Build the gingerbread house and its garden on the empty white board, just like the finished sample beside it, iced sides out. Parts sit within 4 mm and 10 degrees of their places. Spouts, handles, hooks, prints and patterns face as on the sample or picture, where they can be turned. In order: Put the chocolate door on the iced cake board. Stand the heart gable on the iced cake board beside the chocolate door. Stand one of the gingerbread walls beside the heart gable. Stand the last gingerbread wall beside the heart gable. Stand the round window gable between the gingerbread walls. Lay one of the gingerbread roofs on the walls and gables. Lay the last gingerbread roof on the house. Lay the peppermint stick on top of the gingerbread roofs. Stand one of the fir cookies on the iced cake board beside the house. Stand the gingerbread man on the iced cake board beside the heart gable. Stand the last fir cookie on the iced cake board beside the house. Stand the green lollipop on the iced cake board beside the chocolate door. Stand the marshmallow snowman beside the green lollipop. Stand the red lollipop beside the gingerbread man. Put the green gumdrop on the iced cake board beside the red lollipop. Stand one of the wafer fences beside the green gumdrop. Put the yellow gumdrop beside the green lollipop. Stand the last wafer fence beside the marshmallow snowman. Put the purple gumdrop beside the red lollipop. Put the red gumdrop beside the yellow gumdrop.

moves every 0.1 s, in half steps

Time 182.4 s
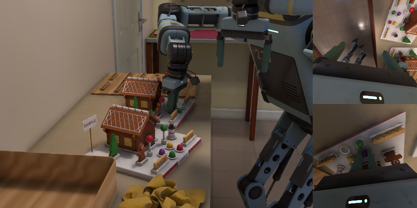C519 R515617564489599505451499413017e513541635 L556559491499600500415499552110e618518446

R500500500500500500509
hold
hold
hold
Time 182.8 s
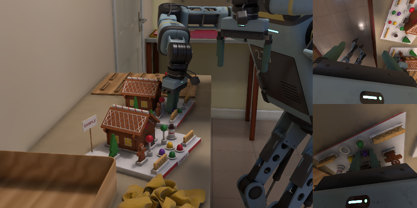C519 R515617564489599505451499413026e513541635 L556559491499600500415499552110e618518446

R500490500
R500472500
R500444500500502500500
R500414500500504500500
